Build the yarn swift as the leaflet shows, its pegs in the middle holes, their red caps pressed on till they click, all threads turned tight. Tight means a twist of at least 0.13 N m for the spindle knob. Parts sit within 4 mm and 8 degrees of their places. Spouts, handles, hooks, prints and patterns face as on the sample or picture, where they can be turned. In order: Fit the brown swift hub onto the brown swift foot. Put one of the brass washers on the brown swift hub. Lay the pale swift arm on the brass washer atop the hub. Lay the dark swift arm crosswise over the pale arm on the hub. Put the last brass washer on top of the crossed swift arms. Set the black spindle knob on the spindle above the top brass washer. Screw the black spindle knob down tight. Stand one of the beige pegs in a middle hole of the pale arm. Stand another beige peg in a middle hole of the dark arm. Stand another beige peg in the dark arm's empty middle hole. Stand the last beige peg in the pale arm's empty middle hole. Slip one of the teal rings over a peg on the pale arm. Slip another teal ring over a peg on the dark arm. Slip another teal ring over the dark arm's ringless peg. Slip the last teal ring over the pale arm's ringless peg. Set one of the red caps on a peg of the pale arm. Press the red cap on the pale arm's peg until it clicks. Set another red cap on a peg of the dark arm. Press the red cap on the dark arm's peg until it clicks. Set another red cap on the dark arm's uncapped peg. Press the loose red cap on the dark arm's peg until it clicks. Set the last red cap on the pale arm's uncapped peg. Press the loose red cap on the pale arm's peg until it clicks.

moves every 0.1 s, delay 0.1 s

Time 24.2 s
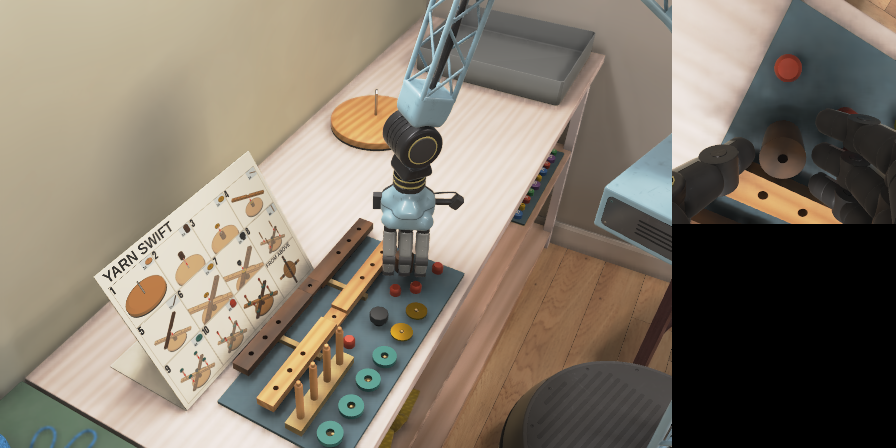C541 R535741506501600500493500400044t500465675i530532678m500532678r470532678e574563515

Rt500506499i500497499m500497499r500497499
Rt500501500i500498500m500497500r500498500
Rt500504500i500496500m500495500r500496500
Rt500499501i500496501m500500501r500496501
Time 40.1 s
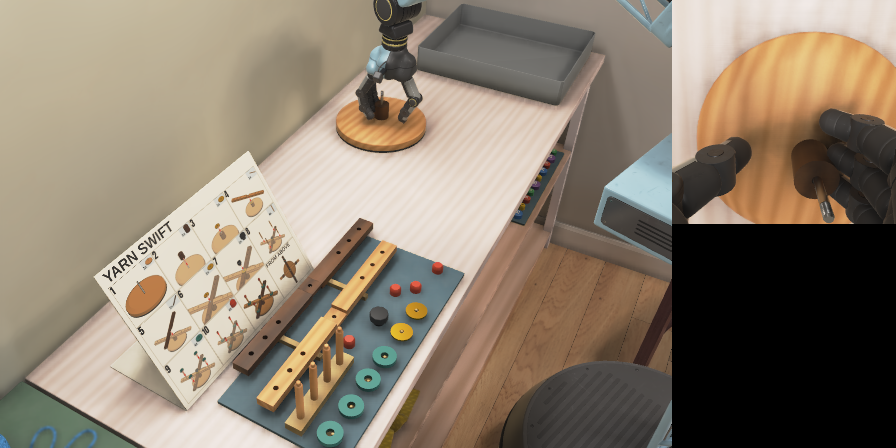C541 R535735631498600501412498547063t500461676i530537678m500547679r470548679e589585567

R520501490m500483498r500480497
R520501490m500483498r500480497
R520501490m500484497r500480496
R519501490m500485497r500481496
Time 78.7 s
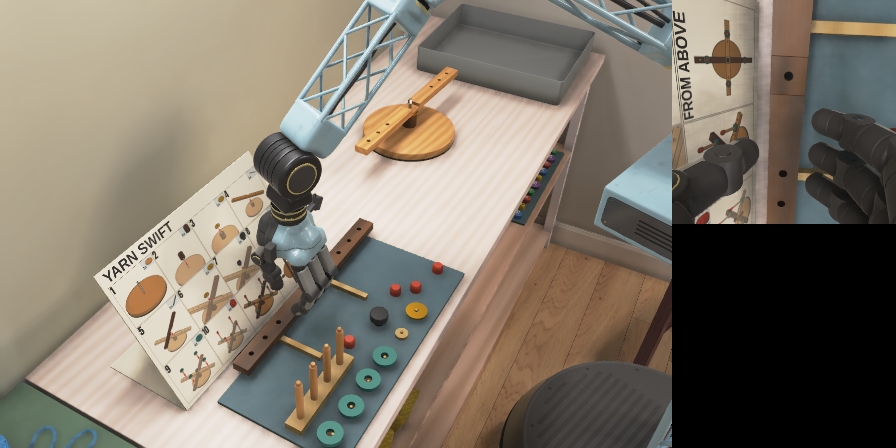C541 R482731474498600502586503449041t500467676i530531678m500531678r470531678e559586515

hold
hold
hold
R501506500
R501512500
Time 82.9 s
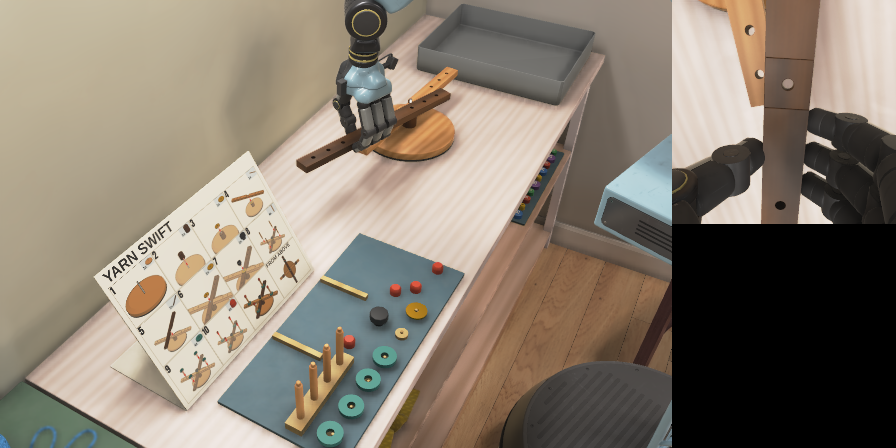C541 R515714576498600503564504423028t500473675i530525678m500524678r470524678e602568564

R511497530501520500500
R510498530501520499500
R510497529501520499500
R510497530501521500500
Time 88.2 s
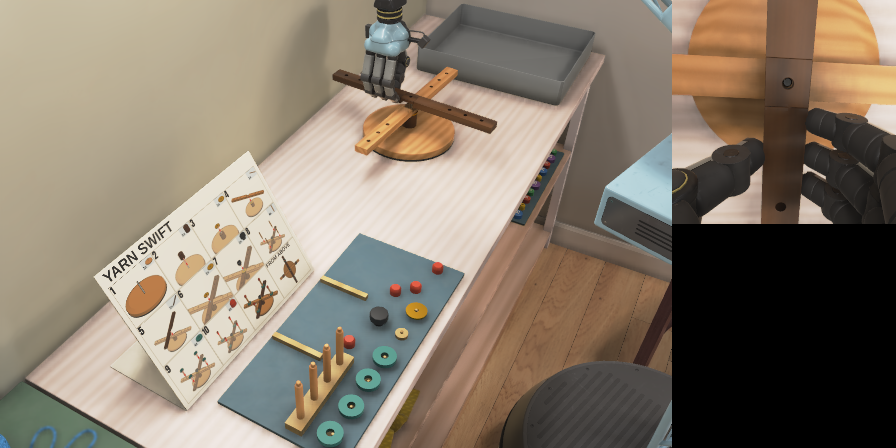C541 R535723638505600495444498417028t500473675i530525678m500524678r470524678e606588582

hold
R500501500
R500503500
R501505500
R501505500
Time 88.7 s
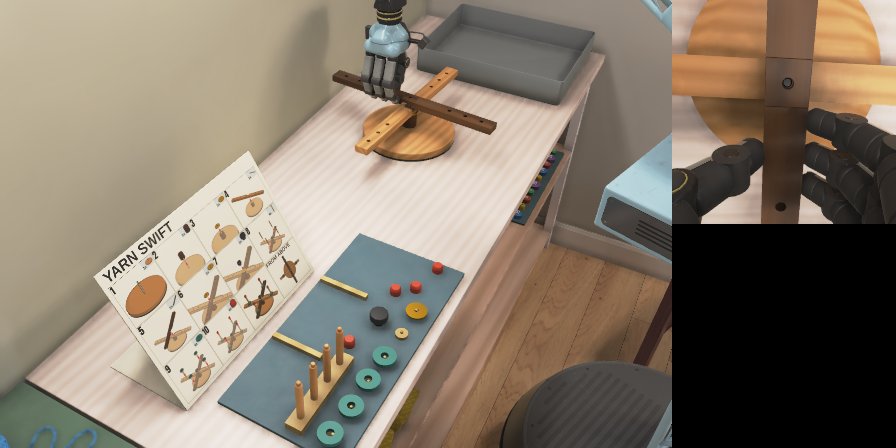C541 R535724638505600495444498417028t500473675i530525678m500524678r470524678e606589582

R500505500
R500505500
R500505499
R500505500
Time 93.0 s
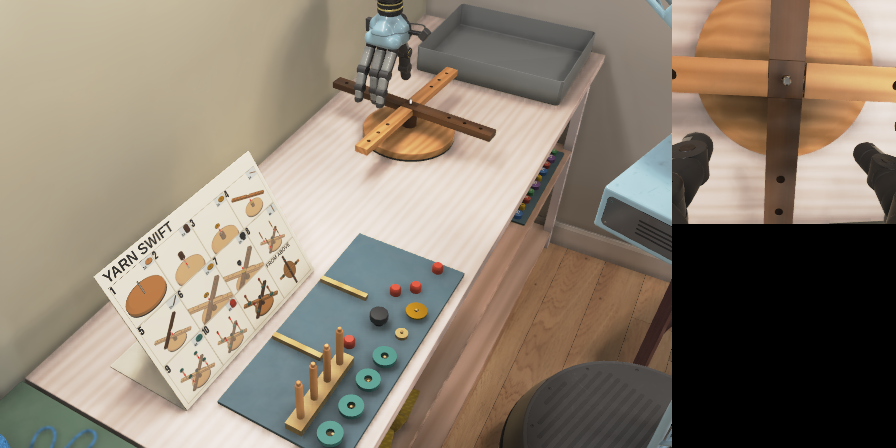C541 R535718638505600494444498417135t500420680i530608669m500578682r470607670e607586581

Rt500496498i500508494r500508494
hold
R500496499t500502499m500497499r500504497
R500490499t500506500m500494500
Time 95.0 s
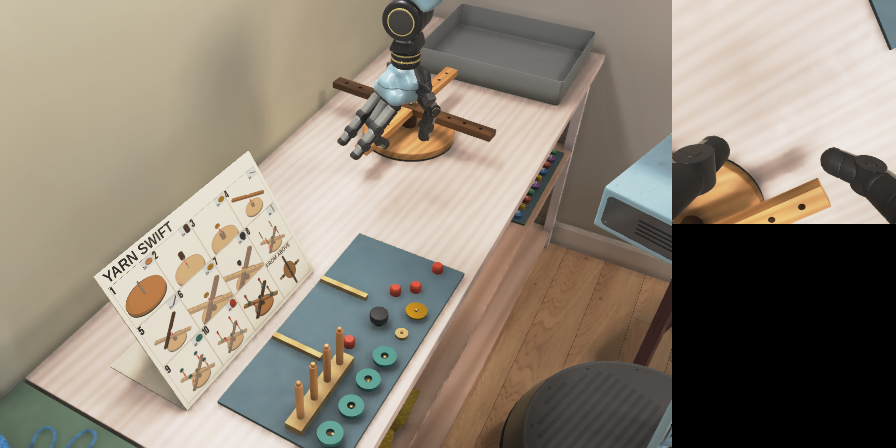C541 R537716568500600496409499459071t500444676i530625657m500538667r470625657e600554544

R501506447501515500500t500510492m500498496
R502506446501515500500t500511487
R501507446501515500500t500511484
R501507446500515500500t500509494m500497499
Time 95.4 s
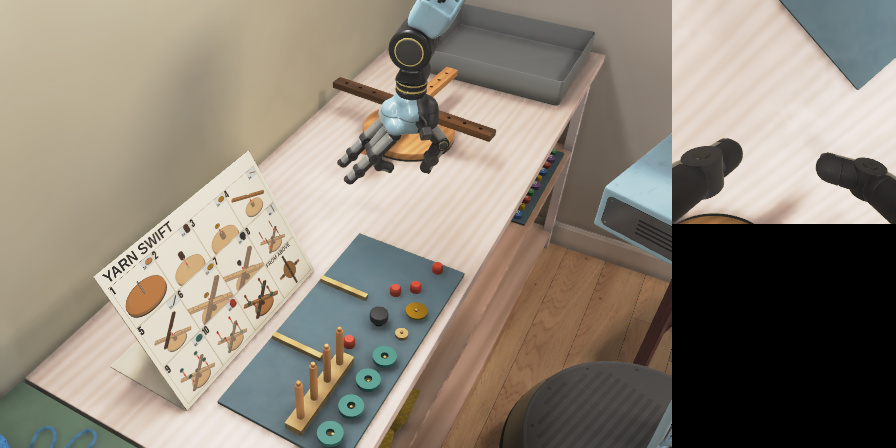C541 R538719545499600497402499481055t500456670i530625657m500534660r470625657e594550529

R501507446500516499500t500506502i500497503m500489496r500497503
R501506447501515499500t500497503i500500499m500501500r500500499
R501506446501515500500t500500495i500501499r500500499
R502507446500515500500t500499495i500502498m500506502r500502498
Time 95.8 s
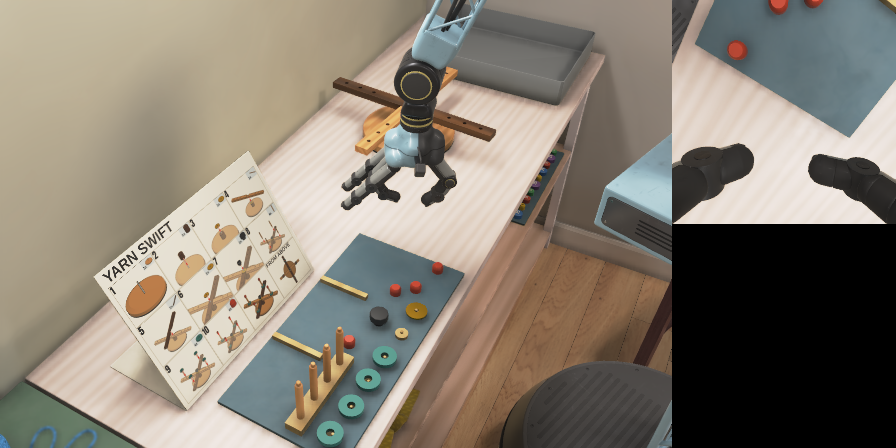C541 R538722522499600499400499505040t500464664i530623659m500528658r470623659e588548511

R502507447500515499500
R501507446501514499500t500500499
R501507446501512500500t500500499
R502506446500510500500
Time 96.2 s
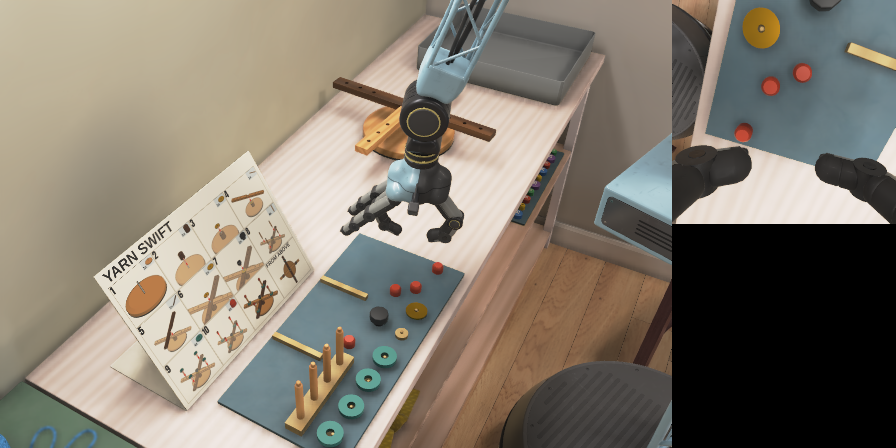C541 R539725499500600500404500527047t500463659i530625657m500534660r470625657e584549492

R501510452500507500500
R500518461
R500521473
R501518488499500500500
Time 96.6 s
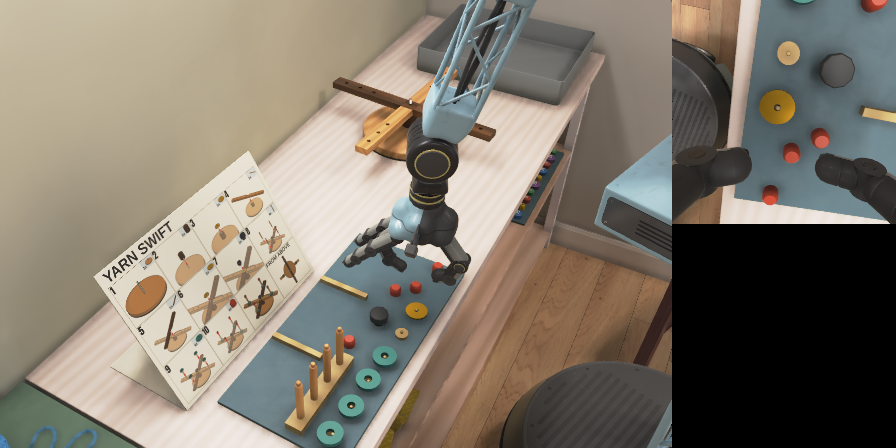C541 R539730479500600501407499537047t500464658i530625657m500534660r470625657e581552475

R501511497
R500505500
hold
hold
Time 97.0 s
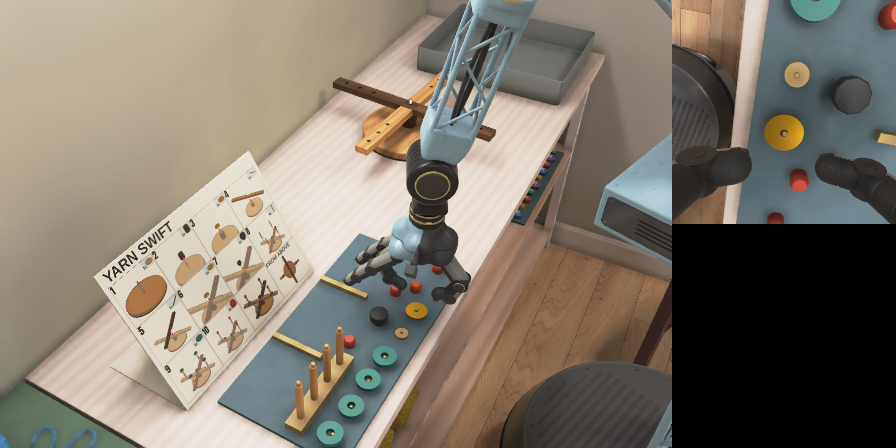C541 R539735475500600500407500537047t500464658i530625657m500534660r470625657e578556474

hold
hold
hold
R500505500
R500510500
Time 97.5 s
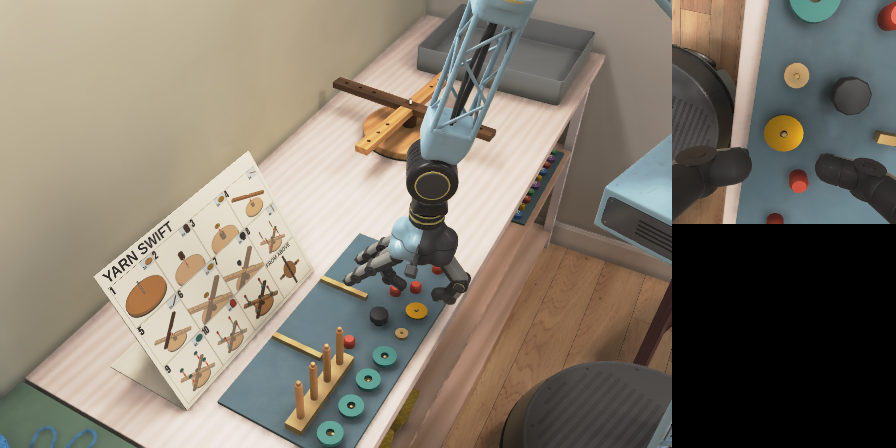C541 R539735475500600500407500537047t500464658i530625657m500534660r470625657e577556474

R500516500
R500519500
R500520500
R500518500
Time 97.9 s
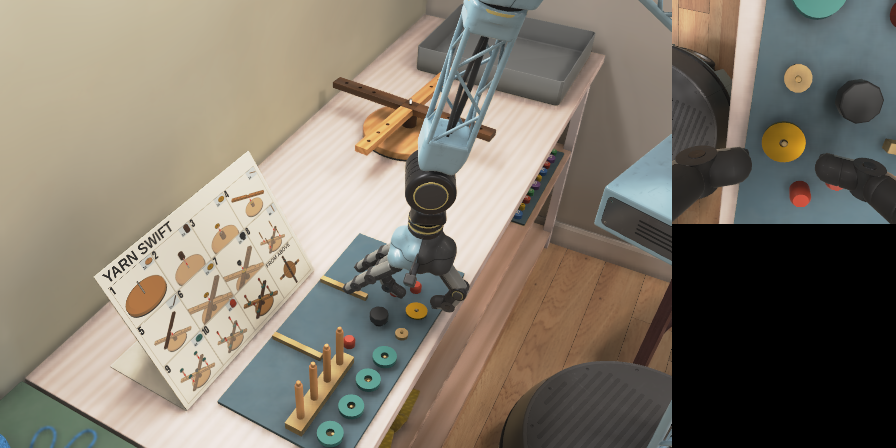C541 R539741475500600500407500537047t500464658i530625657m500534660r470625657e573561474

R500514500
R500511500t500501500m500499500
R500508500t500504500m500495500
R501505500t500508500
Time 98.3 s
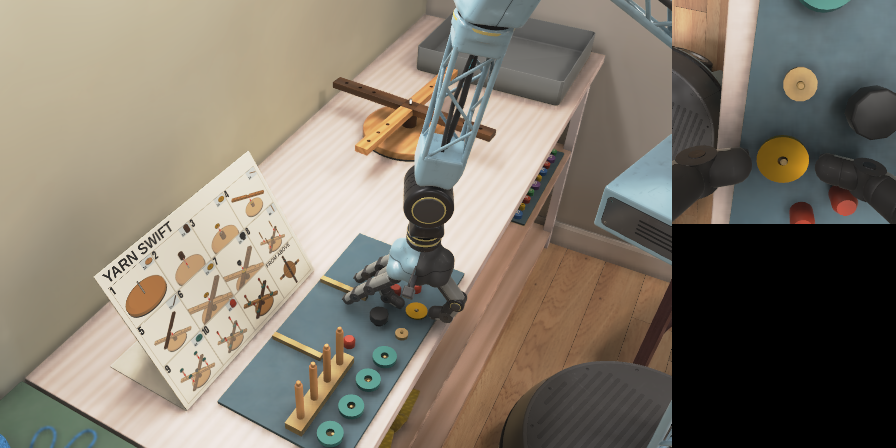C541 R539748475500600500407500537046t500464658i530625657m500534660r470625657e569567474

Rt500509500m500495500
Rt500505500m500495500
R500501500t500499500m500499500
Rt500499499i500499501m500497499r500499501
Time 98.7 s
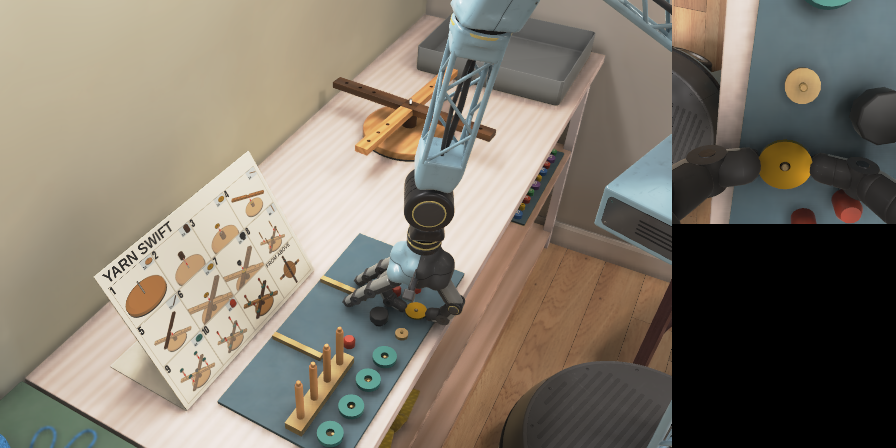C541 R539749475500600500407500537035t500471658i530625657m500529660r470625657e568568474

R500501500t500501499i500494505m500495498r500493506
Rt500504498i500493506m500493497
Ri500492506r500492506
Rt500505499i500492506m500493498r500492506
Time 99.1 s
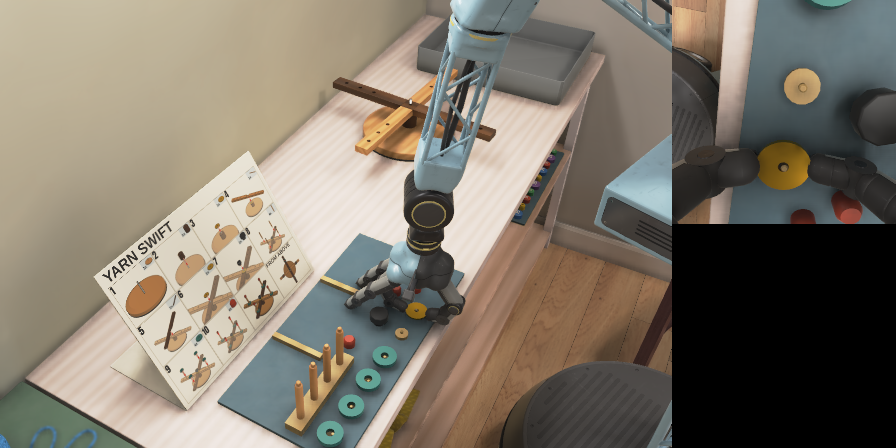C541 R539749475500600500407500537034t500470657i530620661m500527659r470620661e568568474

Ri500492506r500492506
Ri500492506r500492506
Ri500492505m500493498r500492506
R501498500i500492505r500492505
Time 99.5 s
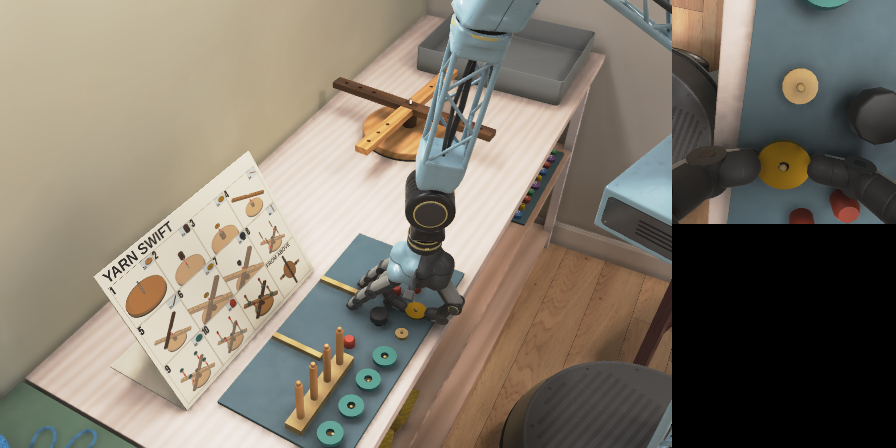C541 R539749475498600501407498537033t500471658i530616664m500527659r470616664e568568474

R501492500i500492505r500492505
R501481501i500492505r500492505
R501468503i500492505r500492505
R501460512i500492505r500492505
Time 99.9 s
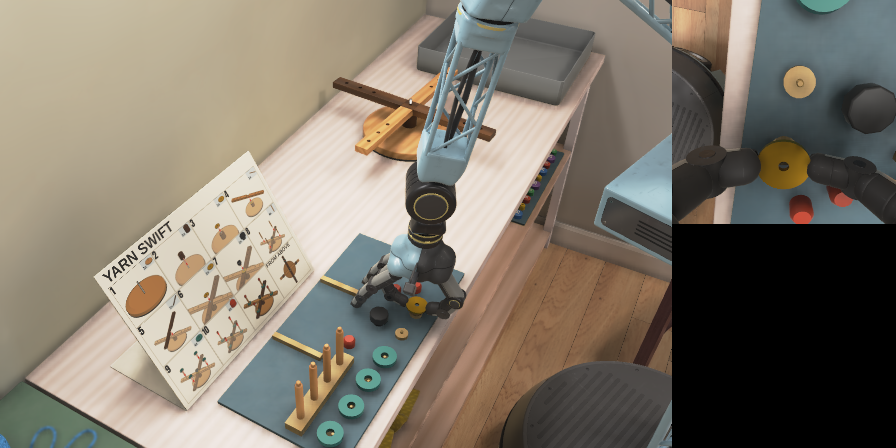C541 R539744475499600500407499537033t500471658i530607670m500527660r470607670e571564474

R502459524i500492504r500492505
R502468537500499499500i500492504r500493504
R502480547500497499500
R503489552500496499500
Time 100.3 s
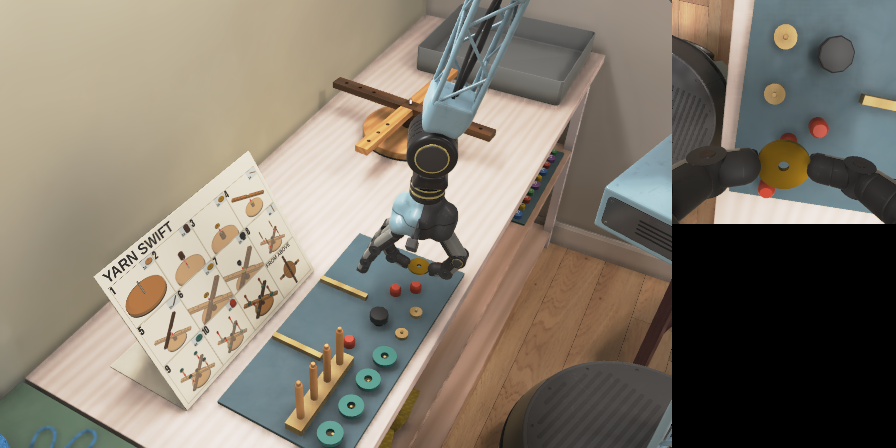C541 R540728487499600500407499536033t500471658i530597675m500527660r470598675e581552481

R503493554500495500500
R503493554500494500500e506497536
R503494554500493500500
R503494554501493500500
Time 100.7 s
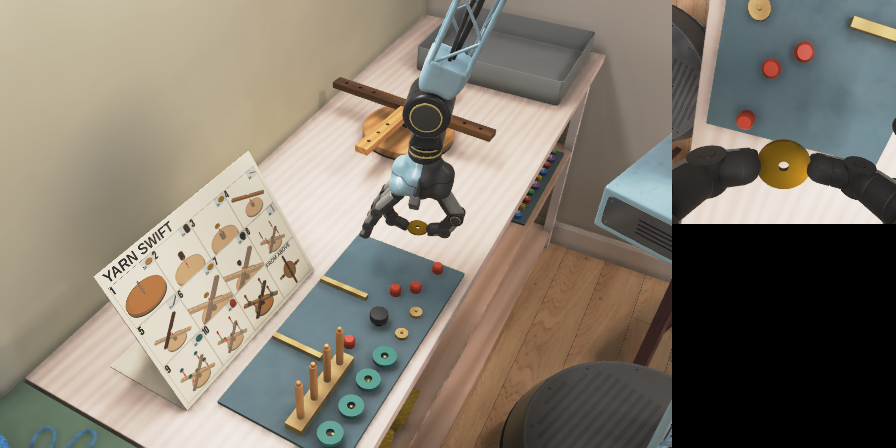C541 R541725510500600500404500528033t500471658i530595676m500527660r470597676e584549498

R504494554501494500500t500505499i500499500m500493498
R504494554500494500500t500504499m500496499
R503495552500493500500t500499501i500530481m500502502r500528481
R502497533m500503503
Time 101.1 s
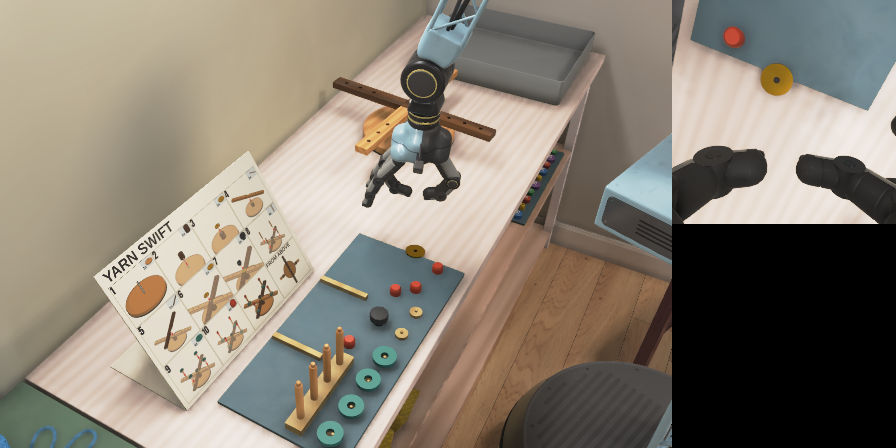C541 R542723533500600500402500519020t500476656i530595676m500519657r470598676e588549514

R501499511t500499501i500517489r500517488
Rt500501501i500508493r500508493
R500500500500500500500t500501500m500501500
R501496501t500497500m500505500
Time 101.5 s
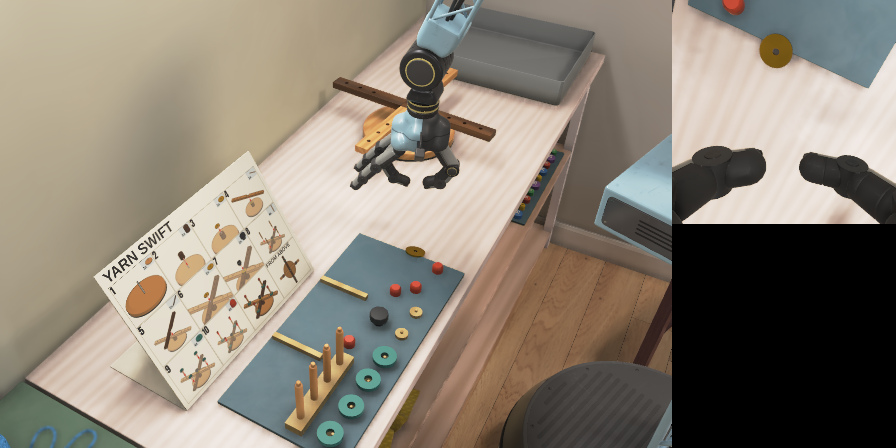C541 R542722539500600500401500516024t500475658i530621660m500522660r470622659e590549519

R500490499t500493500m500508500
R496490491500499501500t500489501m500511500
R493495484500496502500t500488504m500511504
R491505478501492503500t500491504m500509505
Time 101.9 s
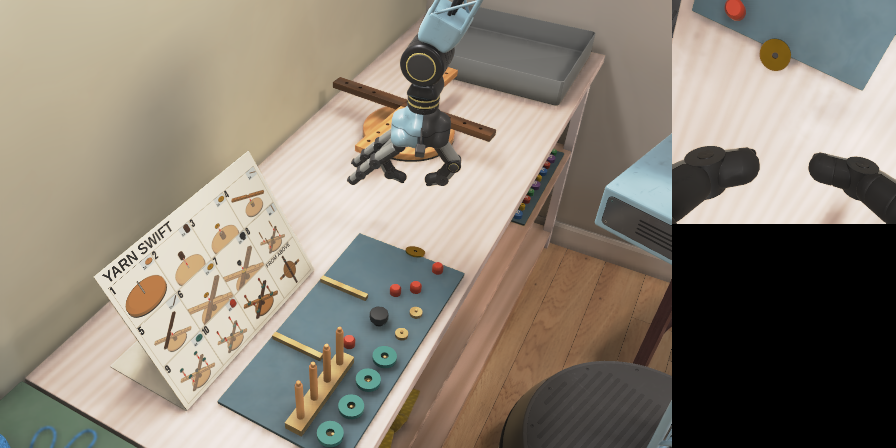C541 R542719537499600500401499515039t500468658i530624657m500531660r470625657e592547518

R489514474501487506500
R488519472500484508500
R489520473500484508500t500499501
R490522475500486507500
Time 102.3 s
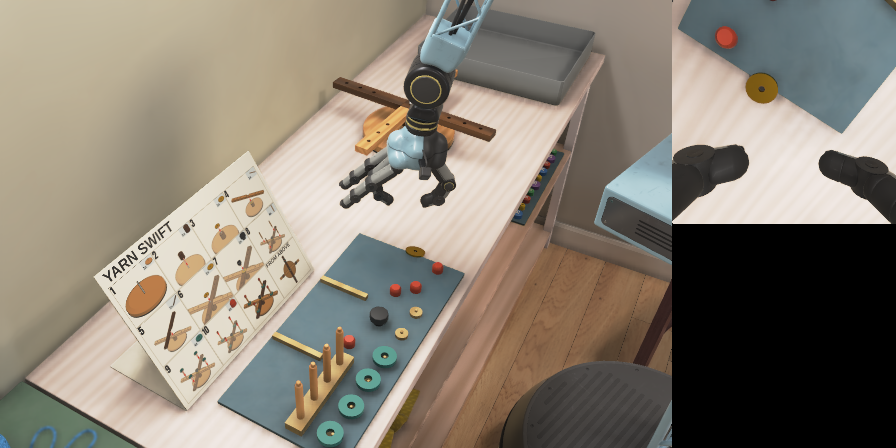C541 R537725526490600499401490495053t500461662i530624657m500537665r470625657e589549517

R490523476499489506500
R493521484499493504500t500499500
R497516493t500499501
R499510498
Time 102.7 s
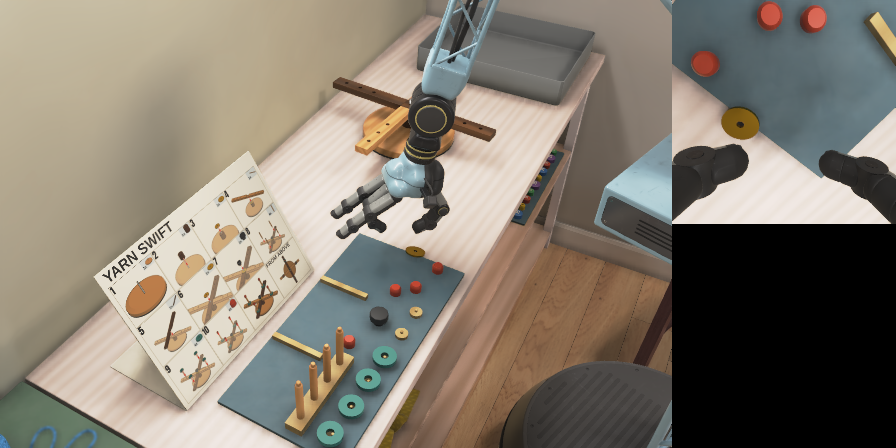C541 R533734517484599497403484481054t500460663i530624657m500537665r470625657e582556518

hold
hold
hold
hold
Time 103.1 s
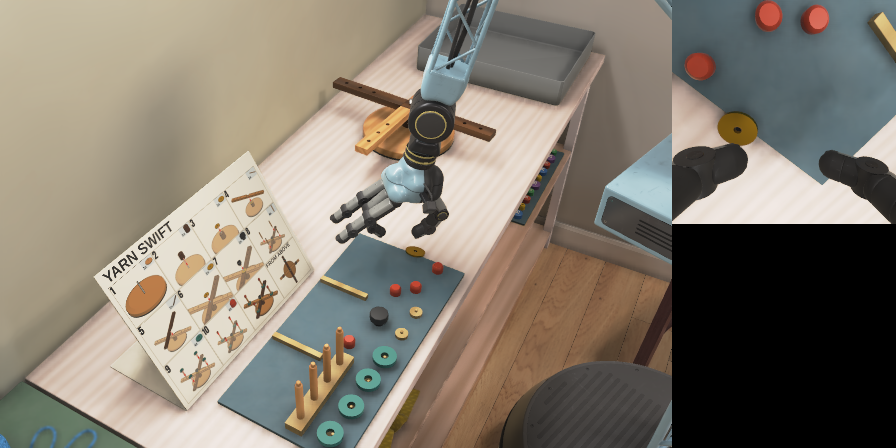C541 R533736517483599497403483481055t500460663i530624657m500537665r470625657e580558518

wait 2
R500504500
R500510499
R500514499
R500515500
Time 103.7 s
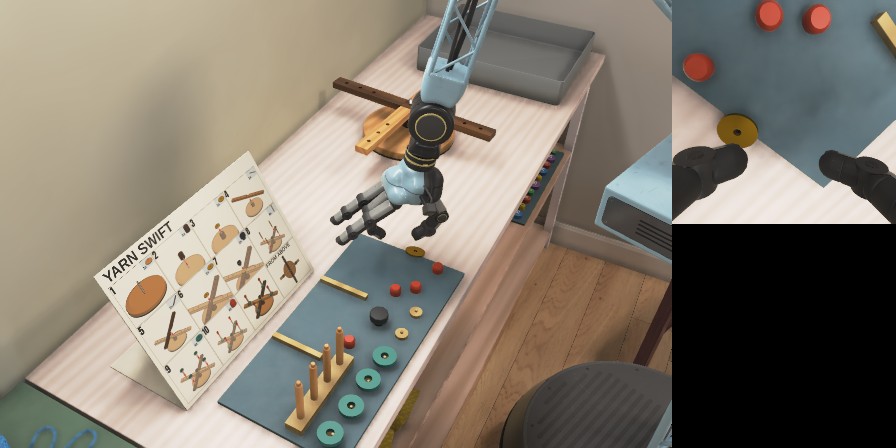C541 R533738517483599497403483482055t500460663i530624657m500537665r470625657e579559518

R500515500
R500515499
R499512497
R496508496
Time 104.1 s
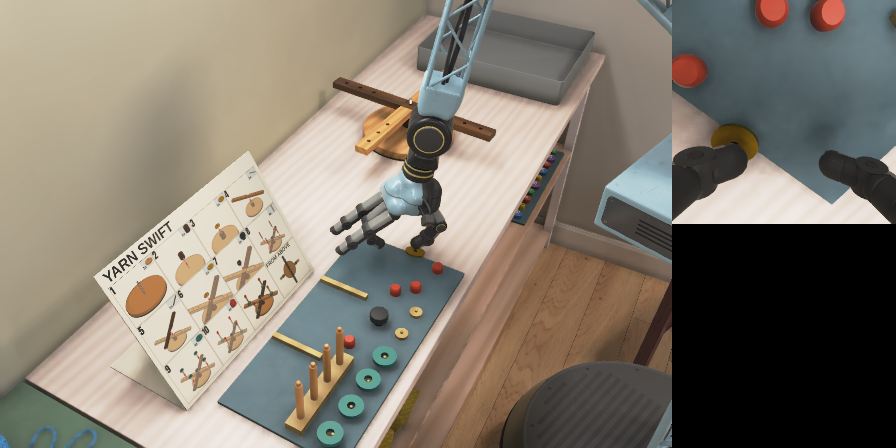C541 R533745517484599497403483482055t500460663i530624657m500537665r470625657e575565519

R494504494
R493503491
R493503490
R493502490t500497502
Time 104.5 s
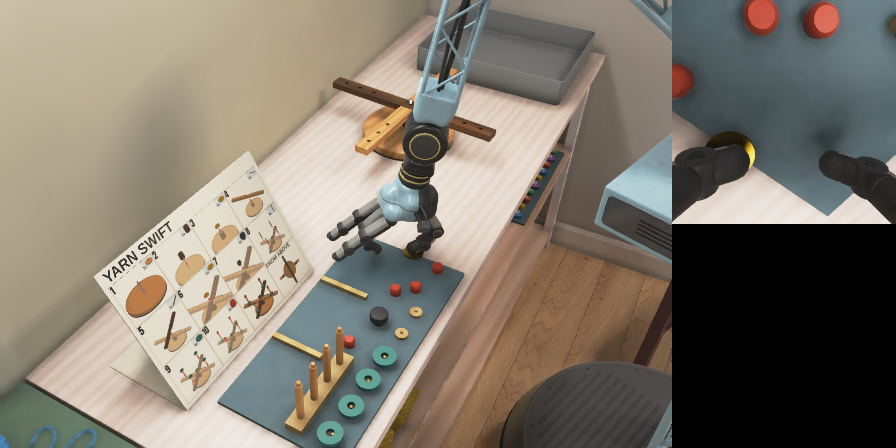C541 R531746515484599497403484482052t500462662i530624657m500537665r470625657e573566517

R493502491
R493501491t500496503
R494499492
R496496494
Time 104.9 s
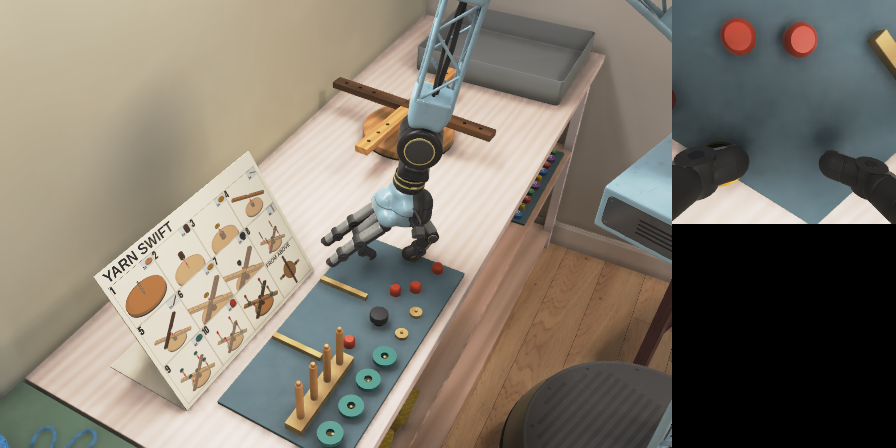C541 R528746511484599497403484482054t500461662i530624657m500537665r470625657e571566513

R501489498
R507483501500500499500t500502497m500499497
R515485504501500493500t500507493m500495495
R521491505502500487500t500506495m500499500
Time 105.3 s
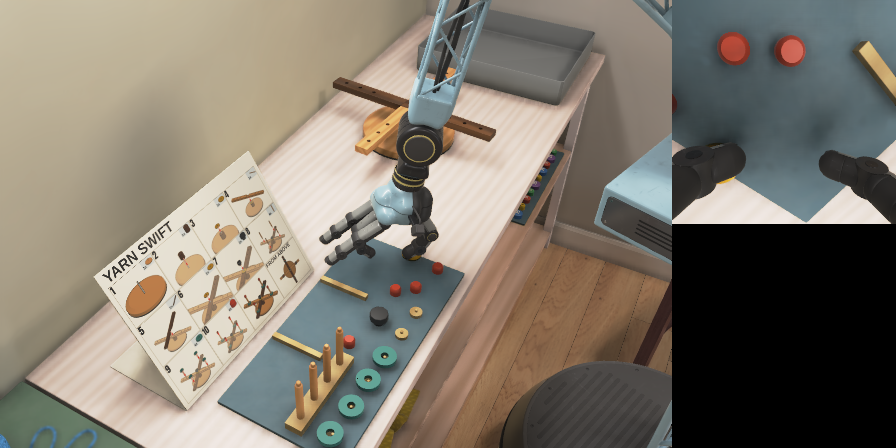C541 R528742509484599497403484481056t500458664i530624657m500537664r470625657e574563511

R518495504502500488500t500503499i500498502m500497501r500498502
R513497503502500492500t500498501i500501500m500500498r500499500
R508498501t500501499m500497497
Rt500499501i500499500m500500499
